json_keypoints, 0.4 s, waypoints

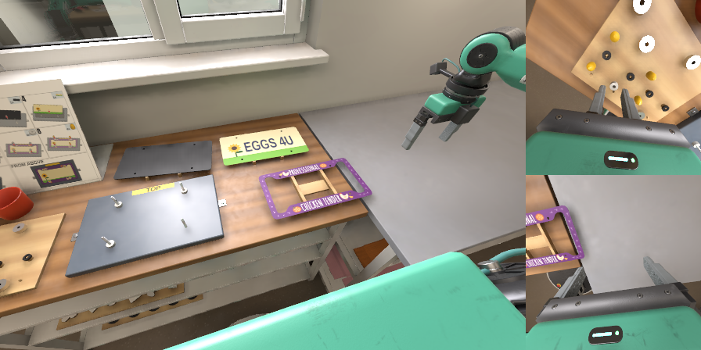R 428 -550 175, 0 0 -100, 0 -100 0, 110. L 428 592 49, 1 0 -100, 50 -86 1, 29. Base. Head -16 48. Camera 128 -22 524, 64 -19 -74, -28 -96 0
{"right": {"points": [428.7, -550.1, 294.9, 428.4, -485.0, 174.9, 428.4, -615.0, 174.8]}, "left": {"points": [426.5, 592.5, 169.4, 440.2, 570.7, 49.6, 415.2, 613.3, 49.2]}, "base": [0.0, 0.0, 0.000], "head": [-0.281, 0.839]}

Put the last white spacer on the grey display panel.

{"right": {"points": [428.5, -550.0, 294.9, 428.3, -484.9, 174.9, 428.3, -614.9, 174.8]}, "left": {"points": [426.4, 591.4, 157.8, 440.0, 569.6, 38.0, 415.1, 612.3, 37.6]}, "head": [-0.282, 0.838]}
